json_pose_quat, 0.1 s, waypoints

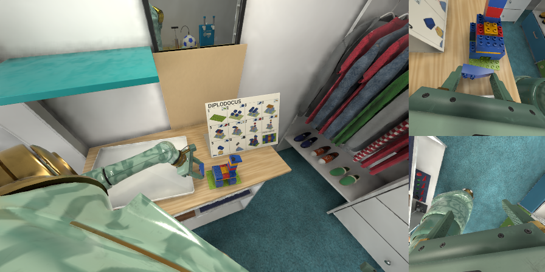R 246 -329 -5, 0 0 -100, 0 -100 0, 110. L 380 224 57, 36 -56 -74, -85 -53 -2, 62. Base. Head 31 47. Camera 111 41 646, 58 35 -73, 51 -86 0
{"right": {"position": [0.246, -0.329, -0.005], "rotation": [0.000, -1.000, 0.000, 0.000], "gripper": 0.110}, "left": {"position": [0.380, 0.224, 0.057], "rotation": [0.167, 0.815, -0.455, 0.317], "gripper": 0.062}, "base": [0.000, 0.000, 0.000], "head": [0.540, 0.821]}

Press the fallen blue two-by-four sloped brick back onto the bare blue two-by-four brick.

{"right": {"position": [0.246, -0.329, -0.004]}, "left": {"position": [0.376, 0.232, 0.067], "rotation": [0.158, 0.812, -0.490, 0.275], "gripper": 0.052}, "head": [0.538, 0.821]}
